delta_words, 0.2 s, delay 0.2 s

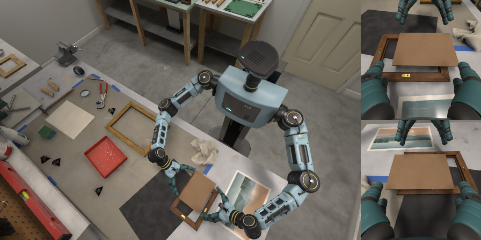R -33 989 196, 61 66 -44, -59 0 -81, 112, tips 18 -78 124, 19 78 124, -19 78 123, -19 -78 124. L 103 990 85, -62 65 45, 59 0 81, 112, tips 19 77 125, 19 -76 125, -19 -76 125, -19 76 126. Base. Camera 1047, -5 86 50, 100 6 0

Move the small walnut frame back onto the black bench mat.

R left 16 up 10 near 11 tipnear 1 tipright 2t500500500i500500500m500501500r500499499 L right 6 up 10 near 17 tipaway 1 tipleft 1t500501499i500498499m500498499r500502499 B500500500
